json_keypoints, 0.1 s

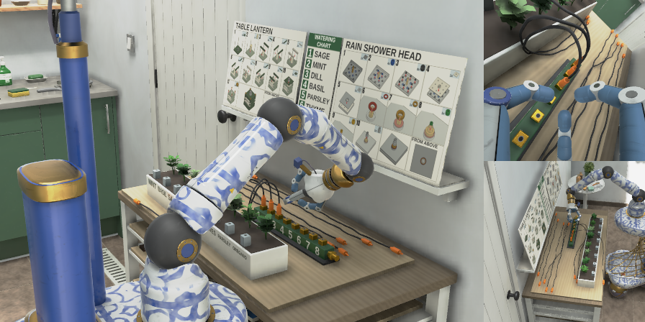R 559 277 982, -19 81 -56, 97 25 3, 29, tips 0 -23 133, 19 11 133, -20 12 132. Base. Camera -423 -1028 1623, 50 81 -31, 85 -53 0
{"arm": {"points": [581.5, 179.5, 1048.8, 535.3, 270.8, 981.2, 583.1, 282.9, 982.9], "thumb": [0.0, -22.7, 132.7], "index": [19.4, 11.2, 132.8], "middle": [-19.6, 11.7, 132.5]}, "base": [0.0, 0.0, 0.000]}

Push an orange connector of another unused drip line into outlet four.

{"arm": {"points": [575.7, 164.0, 1078.0, 535.0, 245.1, 995.7, 583.5, 255.4, 996.8], "thumb": [0.0, -22.7, 132.8], "index": [19.3, 11.2, 132.9], "middle": [-19.2, 11.9, 132.6]}}
